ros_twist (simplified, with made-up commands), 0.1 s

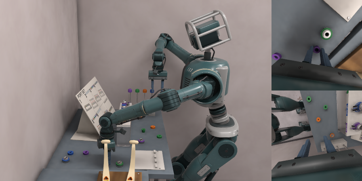R 305 -64 993, -1 0 -100, 99 14 -1, 45. L 493 461 789, 1 -1 -100, -47 88 -2, 24. Base. Camera 189 1678 1525, 14 -95 -29, -99 -15 2

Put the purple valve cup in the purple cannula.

right_twist: {linear: {x: 0.000, y: 0.000, z: 0.000}, angular: {x: 0.00, y: 0.00, z: 0.00}}
right_gripper: {position: 0.045}
left_twist: {linear: {x: 0.001, y: -0.001, z: 0.024}, angular: {x: 0.00, y: 0.00, z: 0.00}}
left_gripper: {position: 0.014}
cmd_vel: {linear: {x: 0.000, y: 0.000}, angular: {z: 0.00}}
